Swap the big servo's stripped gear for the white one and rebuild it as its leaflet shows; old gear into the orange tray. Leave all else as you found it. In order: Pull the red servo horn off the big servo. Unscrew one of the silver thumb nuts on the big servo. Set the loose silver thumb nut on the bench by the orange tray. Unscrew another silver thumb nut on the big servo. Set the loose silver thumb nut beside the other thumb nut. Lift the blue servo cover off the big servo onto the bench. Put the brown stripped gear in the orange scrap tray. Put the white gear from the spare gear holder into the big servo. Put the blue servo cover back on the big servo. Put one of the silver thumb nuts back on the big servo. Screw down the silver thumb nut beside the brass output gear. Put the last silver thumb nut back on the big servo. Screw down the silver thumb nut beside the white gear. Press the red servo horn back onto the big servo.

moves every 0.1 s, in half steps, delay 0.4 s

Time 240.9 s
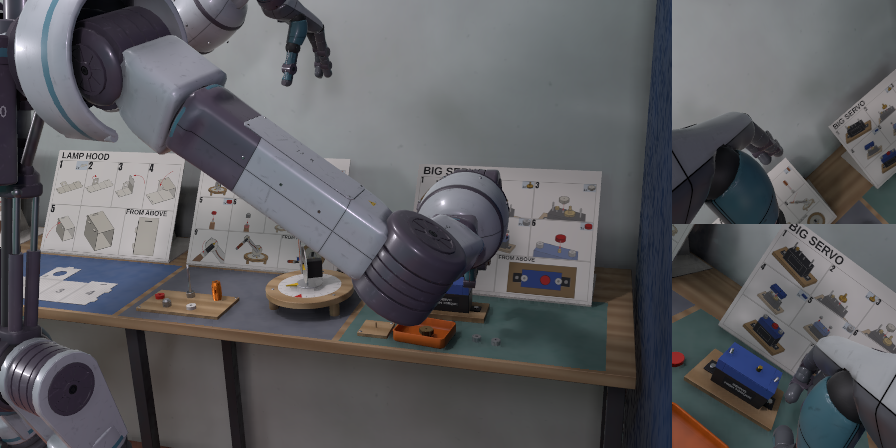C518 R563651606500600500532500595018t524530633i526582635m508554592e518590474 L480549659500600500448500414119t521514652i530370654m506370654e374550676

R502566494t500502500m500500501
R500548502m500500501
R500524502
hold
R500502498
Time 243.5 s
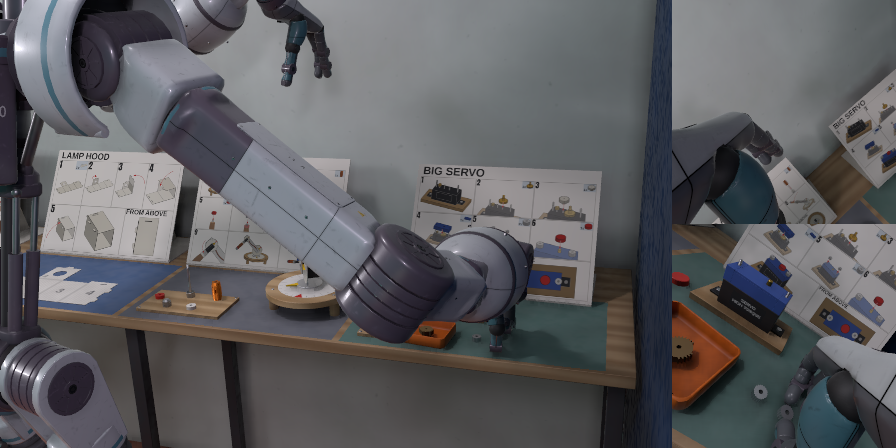C518 R571677589500600500532500595007t524539633i526579634m508554593e513593468 L480549659500600500448500414119t521514652i530370654m506370654e374550676

Rt500501499i500499500m500500498
Rt500503498i500498499m500499496
Rt501504498i501496499
R498498498t501505499i501495499m500500496
R498488498m500500496
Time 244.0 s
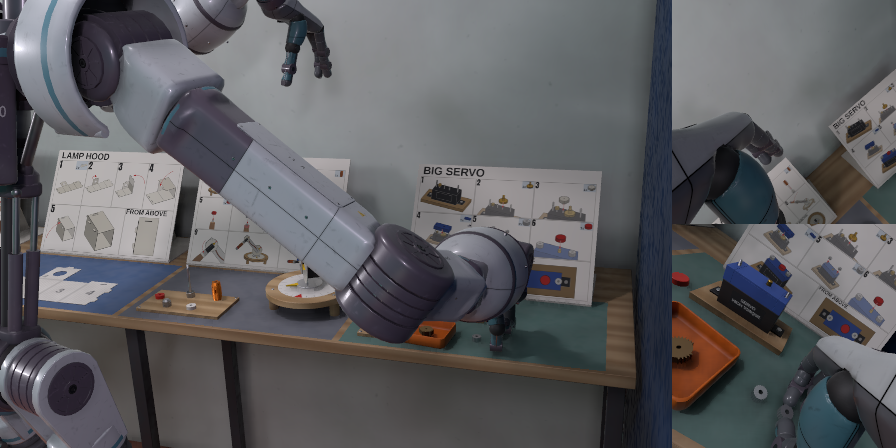C518 R572677589500600500532500595005t524540633i527575635m508554593e513593468 L480549659500600500448500414119t521514652i530370654m506370654e374550676

R500472500m500500496
R502454500t500505498i500495498m500500496
R502436500500496500500m500500496
R500420502500488500500m500500496
R500410506500464502500
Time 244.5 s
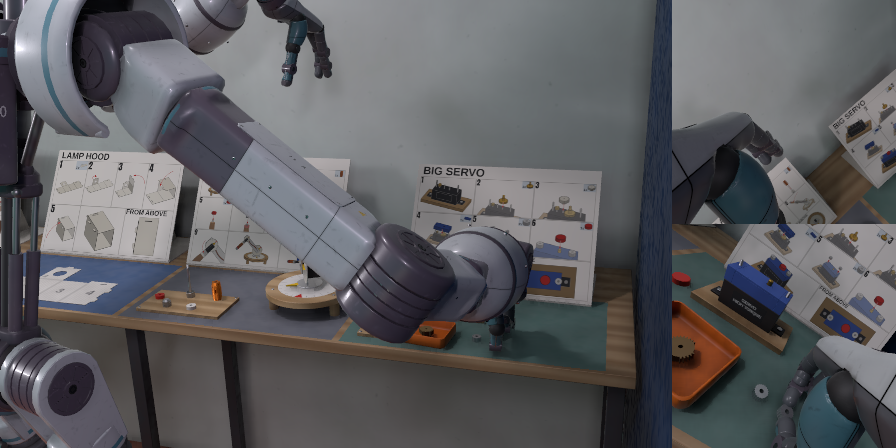C518 R571677589500600500532500595003t524541633i527574635m508554587e513592467 L480549659500600500448500414119t521514652i530370654m506370654e374550676

R498412514500438502500m500501497e536458520
R494432532500424502500e525502558
R487462552500420502500e517534592
R483480566500420504500
R483492568498418502500
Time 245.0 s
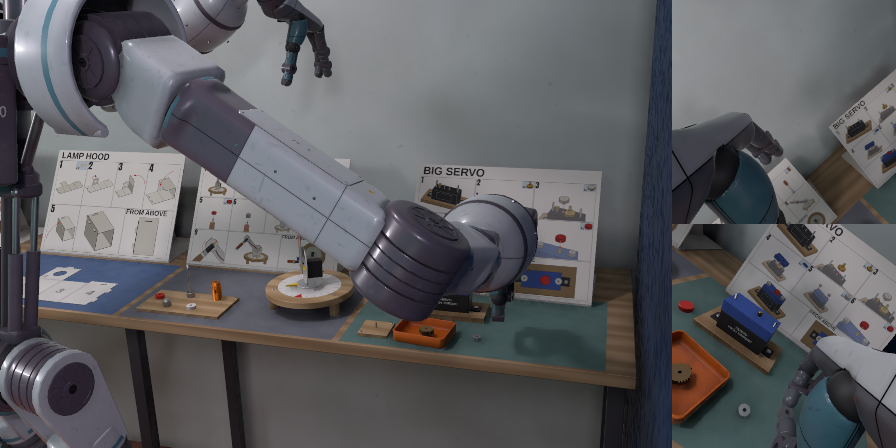C518 R571659589501600500521500598003t524541633i527574635m508554581e519582464 L480549659500600500448500414119t521514652i530370654m506370654e374550676

R481496570498416502500
R479498574500416502500
R479498578500420502500
R479502580498430500500
R479502576498444500500
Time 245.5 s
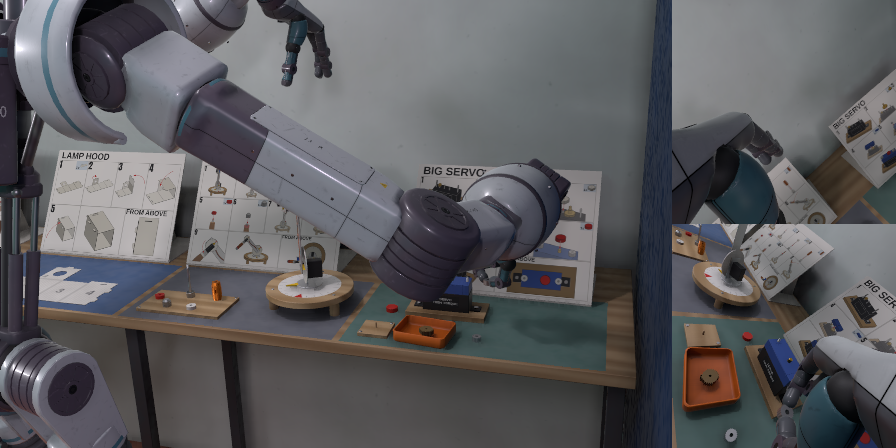C518 R568649601501600500454500589003t524541633i527574635m509555579e524587486 L480549659500600500448500414119t521514652i530370654m506370654e374550676

R483506560498466500500
R489506542498484500500
R494506522
R498504510
R498506504
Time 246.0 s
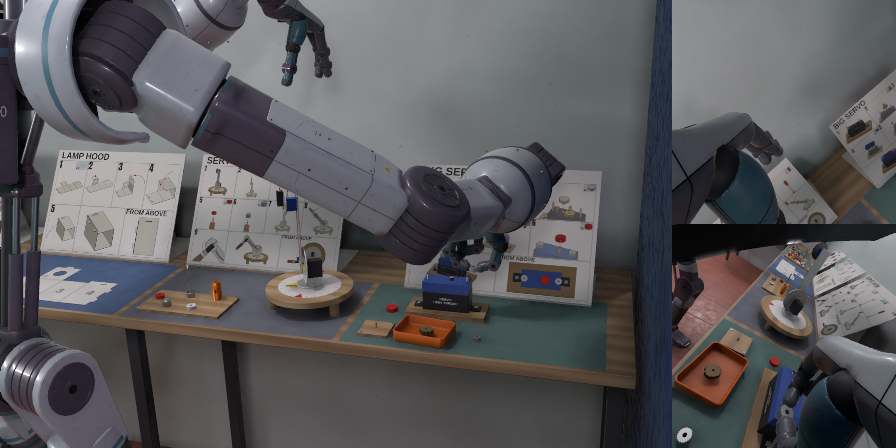C518 R564649620500600501410499543003t524541633i527574635m509555579e526587523 L480549659500600500448500414119t521514652i530370654m506370654e374550676

R498508502500500498500
hold
hold
hold
R500500500
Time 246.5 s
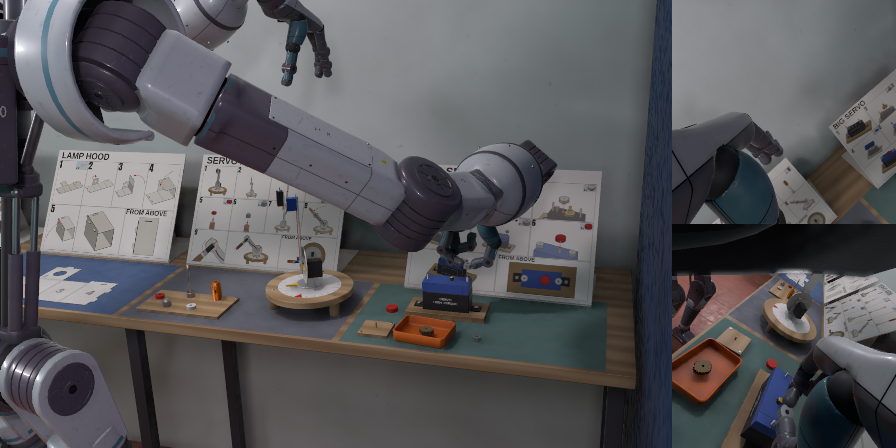C518 R562651626499600500407499537003t524541633i527574635m508555579e525587532 L480549659500600500448500414119t521514652i530370654m506370654e374550676

R500504500
R500518500
R502528500
R502526500
R502514500
R500508500
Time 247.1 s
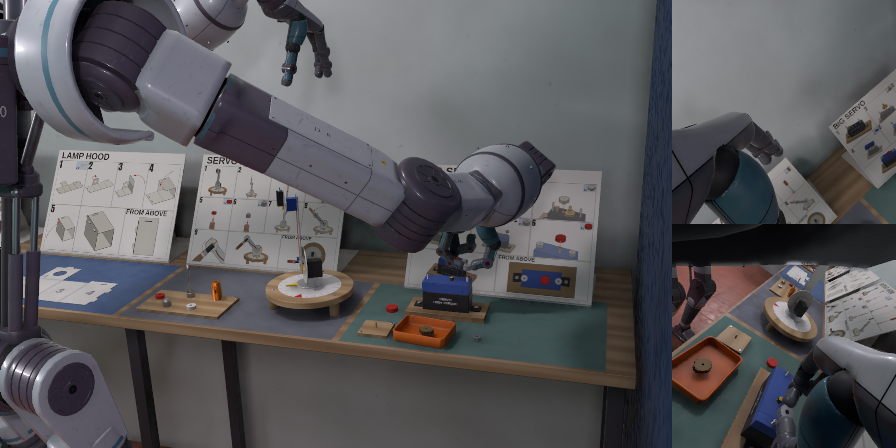C518 R562652626500600500407500537003t524541633i527574635m509555579e525587532 L480549659500600500448500414119t521514652i530370654m506370654e374550676

R498510500
R498510500
R500508500
hold
hold
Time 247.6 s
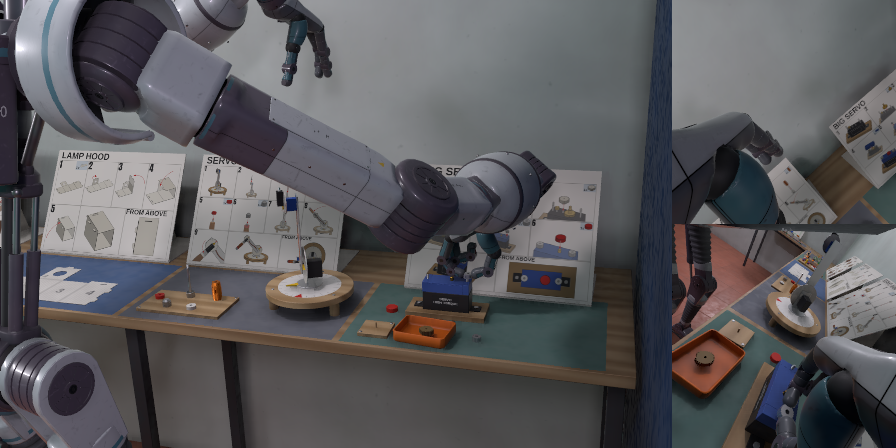C518 R563656626500600500407500537003t524541633i527574635m509555579e524588533 L480549659500600500448500414119t521514652i530370654m506370654e374550676

R502506500498546500500t502506498i501494498m500501499
R502506500498592498500t502507498
R502502496500608498500i501494498e492536364
R502496494502602498500
R500496496504598500500e475532392
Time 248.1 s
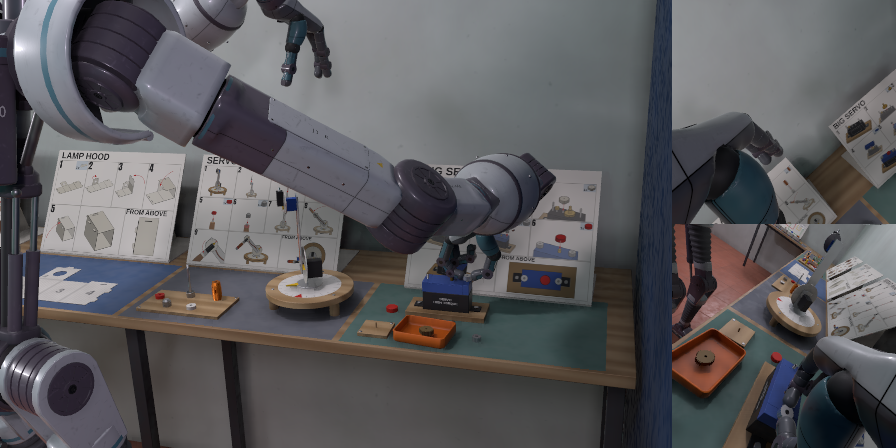C518 R562657626500600500408500539003t524541633i527574634m508555579e524588534 L480549659500600500448500414119t521514652i530370654m506370654e374550676

R498496498504594500500e445566423
R500496498502592498500e419592453
R500498496502592498500e420584469
R500496496500592496500
R498496498500592496500e436556497
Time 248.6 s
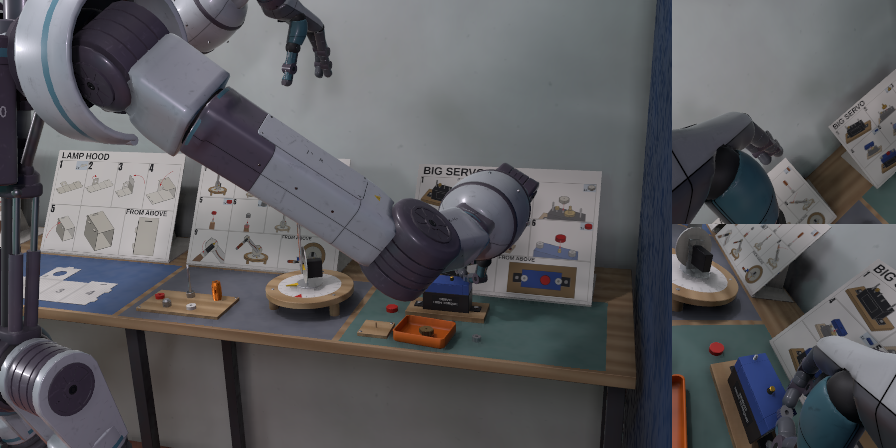C518 R563657626500600498465502594003t524541633i527573635m508556578e521596507 L480549659500600500448500414119t521514652i530370654m506370654e374550676

R498498498500598496500
R496500498500604496500t501508497i501493497
R496498500498612496500
R496498500496618496500
R494498502496622496500
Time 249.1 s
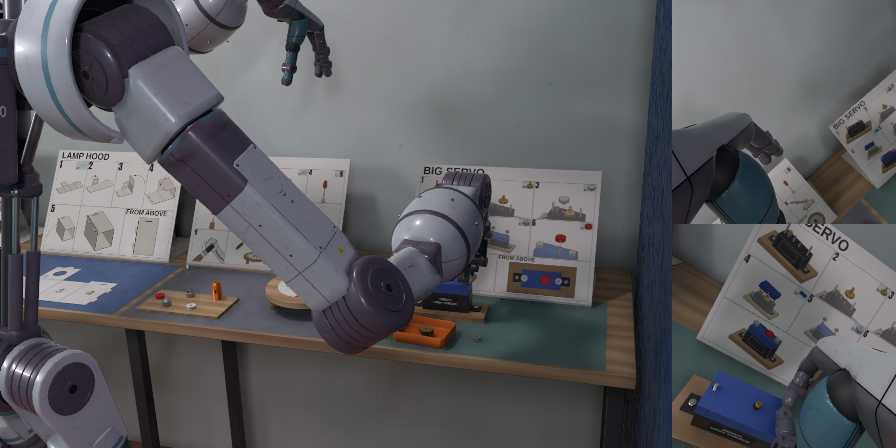C518 R563657625499600500551501586003t524541633i527573635m508556578e503614500 L480549659500600500448500414119t521514652i530370654m506370654e374550676

R494496502496622496500
R494496504494622498500e452498649
R494498504494618498500e480474642
R494498504494588498500
R496498504494544498500
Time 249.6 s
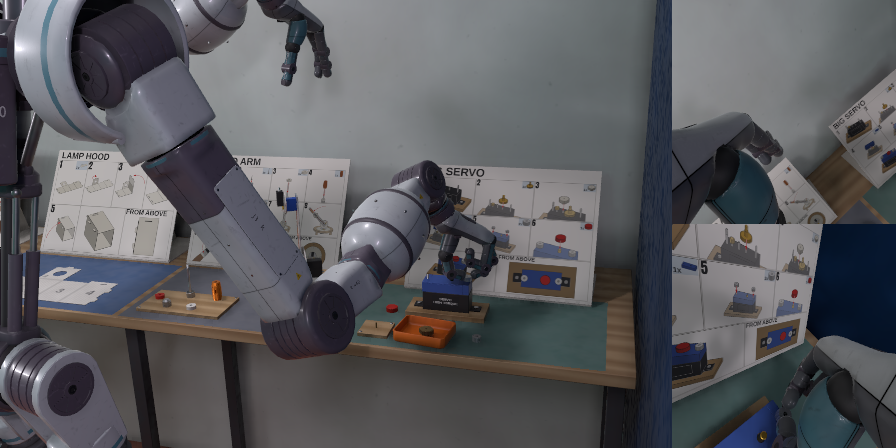C518 R562656624499600502600501501002t523542633i527573636m508556578e482629521 L480549659500600500448500414119t521514652i530370654m506370654e374550676

Ri502492495
hold
hold
R500498502t501503499i501496498
R500494502t499500500i499500500
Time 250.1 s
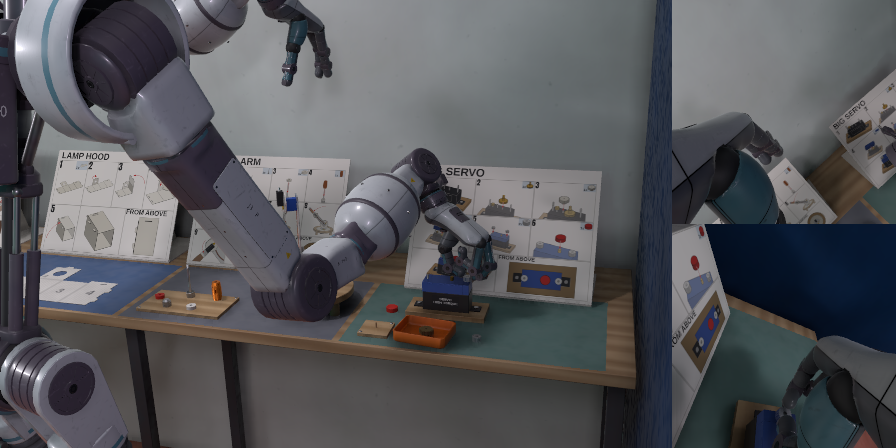C518 R561656624499600501576501435002t524543633i527574636m508556578e475626549 L480549659500600500448500414119t521514652i530370654m506370654e374550676

R502494502500472500500t500499500
R506498500502430500500i500501500e523518412
R506504496502400500500t500498500i500501499
R506502496502390500500t500497500i500502500
R506498498504388500500t500495500i499505500m500499502e552492363
R506500500504388502500t500497500i499503500m500499506
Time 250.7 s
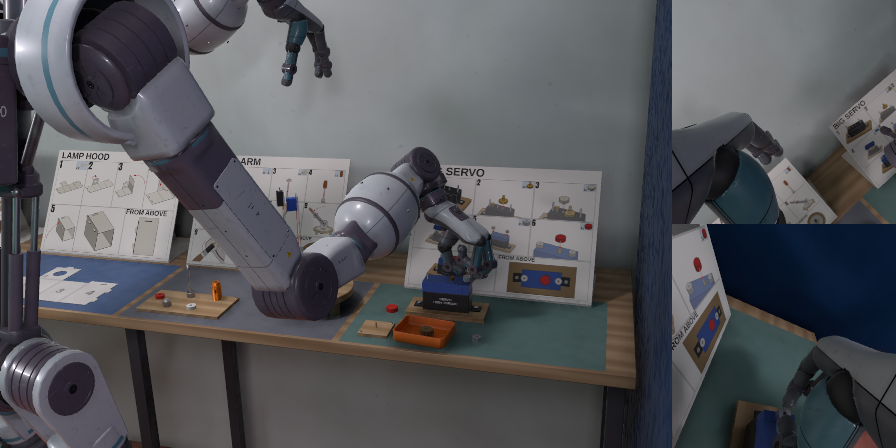C518 R561655625499600500580500440003t524543633i526575637m508556578e476626548 L480549659500600500448500414119t521514652i530370654m506370654e374550676

R504502500504388504500m500498509
R504500502506388504500i500500499m500499509
R504498502506392504500m500500507
R504498500506400504500m500501505
R502498502506406504500
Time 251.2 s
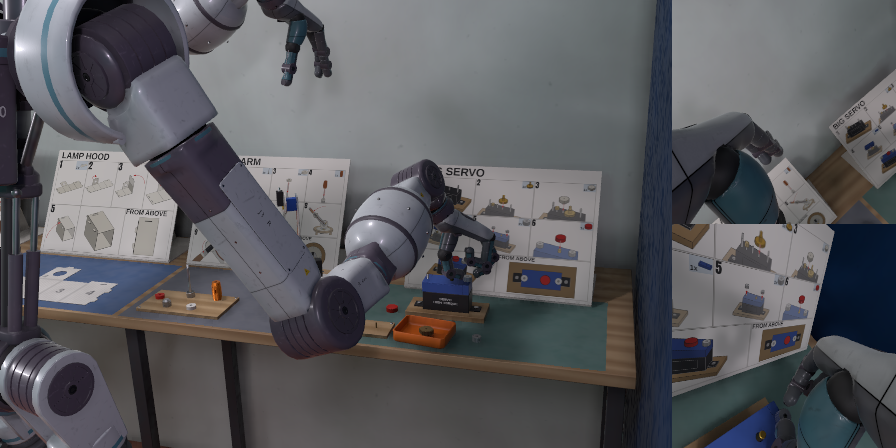C518 R563656624501600498598500520008t524538633i526579636m508555580e487626516 L480549659500600500448500414119t521514652i530370654m506370654e374550676

R502498502504410506500
R502498504504410506500m500500501
R500498506504408504500e566428533
R500498504502406504500e565426551
R504494502502404504500
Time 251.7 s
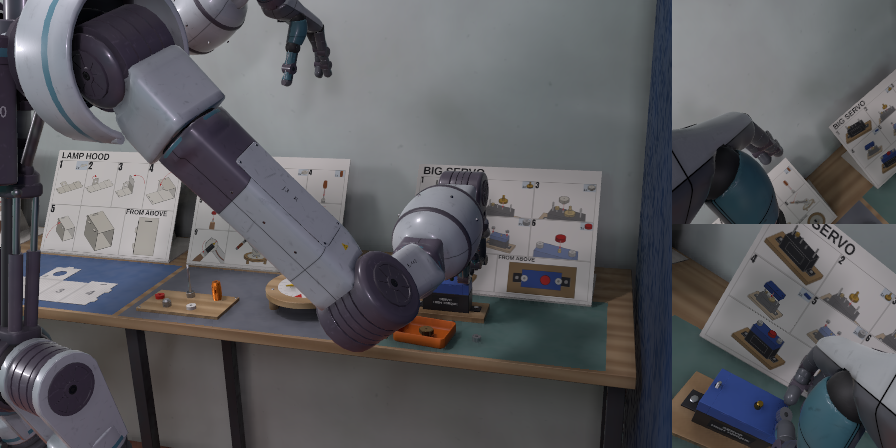C518 R563656625502600498534501594009t524538633i526579635m508554592e507611499 L480549659500600500448500414119t521514652i530370654m506370654e374550676

R498500502500398506500
R496502504500394504500
R498498506500390502500
R496498504498406502500
R498496502496446502500
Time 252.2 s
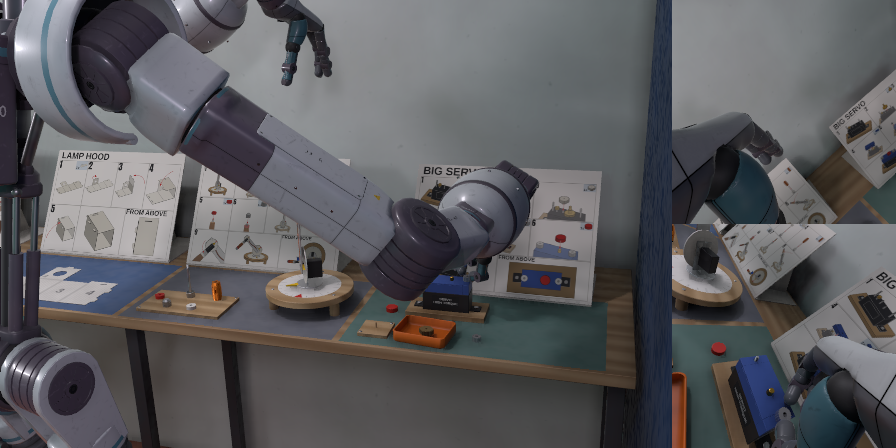C518 R563656626501600500454501589009t524538633i526579635m509554593e521595509 L480549659500600500448500414119t521514652i530370654m506370654e374550676

R498500498496480500500
R500500496
hold
Rt500502500i500498501
Rt500505500i500496501
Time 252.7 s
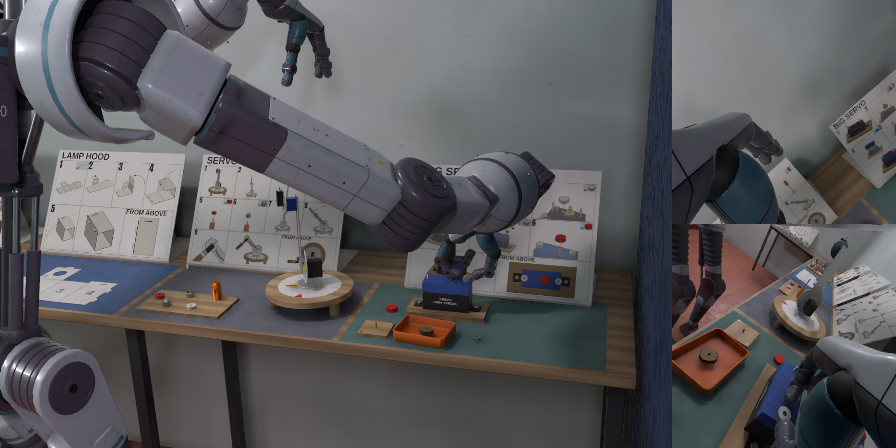C518 R562657627500600501404499529009t524538633i526579635m509554593e523588536 L480549660500600500448500414119t521514652i530370654m506370654e374550676

Ri500495500
Rt501499500i501495500
Ri501495500
Rt500502499i500498499m500500499
Rt500507497i501495497m500500496
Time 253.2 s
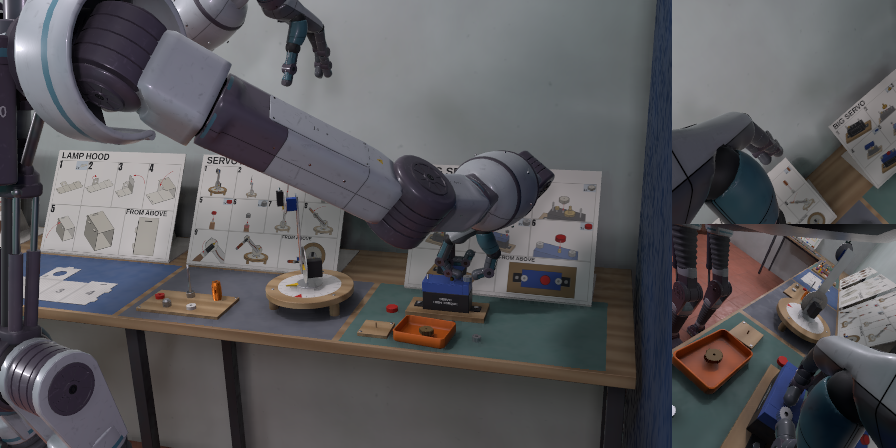C518 R562657626500600500404500527006t524539633i526577636m509554593e523587537 L480549659500600500448500414119t521514652i530370654m506370654e374550676

Rt501509497i501494496
R502500500500518500500t501504498i501497498m500500496
R502502500500560500500t500502499i500499499m500500496
R504504496500596500500t500502499m500500496e497538382
R504504494500608500500m500500496
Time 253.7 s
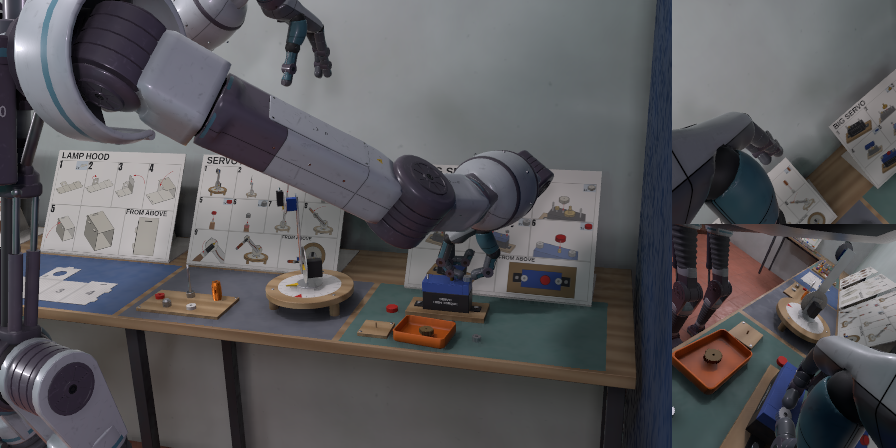C518 R562657626500600500404500527003t524540633i527573635m509554591e523587537 L480549659500600500448500414119t521514652i530370654m506370654e374550676

R502502494502606500500
R500504496504602500500m500501500e475538388
R500504498504598498500t501502500i500497500m500500502e447564415
R500504498502594498500e419590449
R500504496502592498500e416588469
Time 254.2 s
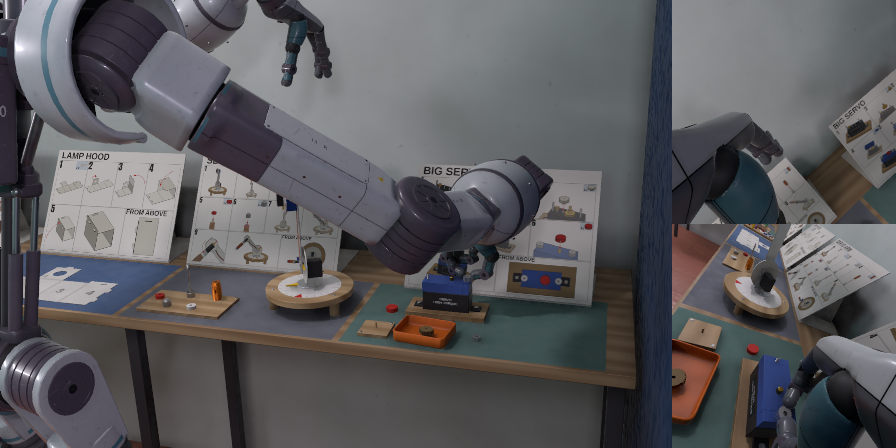C518 R563657626500600498433502574003t523541632i527573634m509554585e523593519 L480549659500600500448500414119t521514652i530370654m506370654e373550676

R500504496500592498500m500500501
R500504496500594496500e432562497
R498504498500596496500
R496504498498602496500t501504499i500497499
R496504498498608498500
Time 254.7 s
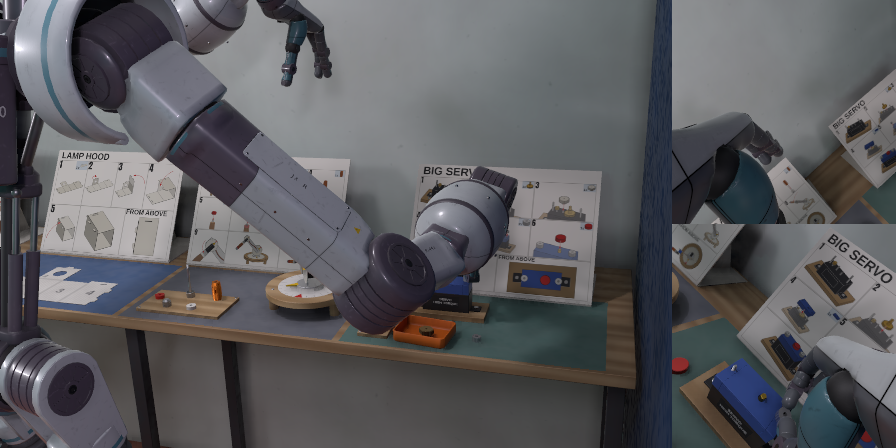C518 R563656625499600499505501600003t523541632i527573635m509554585e509609501 L480549659500600500448500414119t521514652i530370654m506370654e374550676

R496504500496614498500
R494502500496616496500
R494502502494618496500
R494502502494618498500
R494502504494616498500e474478640
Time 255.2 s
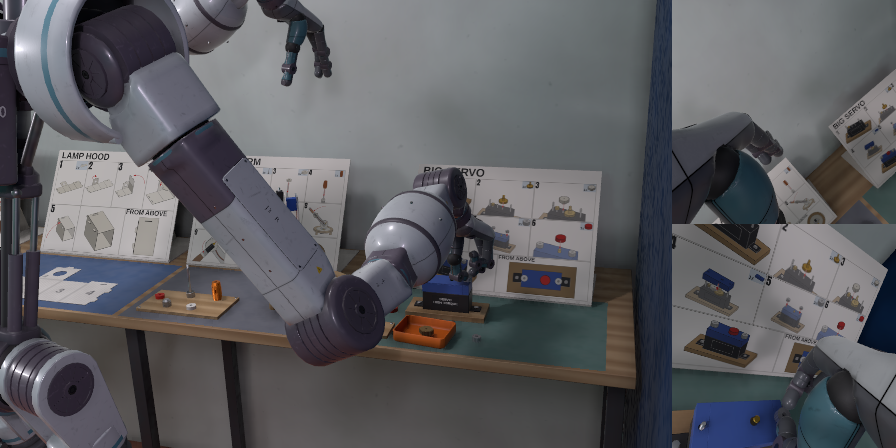C518 R563656624498600501584501554002t523541633i527572635m509554586e491625509 L480549659500600500448500414119t521514652i530370654m506370654e374550676

R494500506492614498500
R494500506492582498500e497466600
R496500504494540498500t503506498i501496498
Ri501494497m500500499
Rm500500498
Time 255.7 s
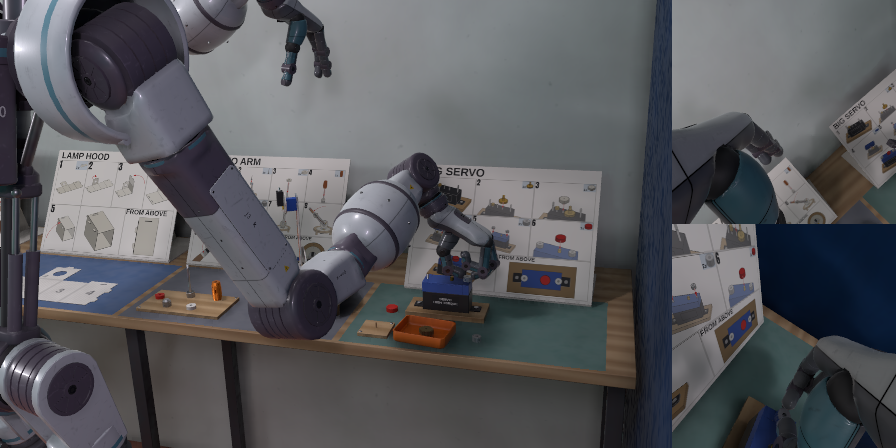C518 R562656624499600502589502455002t523541633i527572635m509554586e475629541 L480549659500600500448500414119t521514652i530370654m506370654e374550676

Rt501505498
Rt500502499i500497499m500500501
R500498502500498502500t499500500i500501500
R502498500500468502500t500499500
R504500498500424500500i500501500
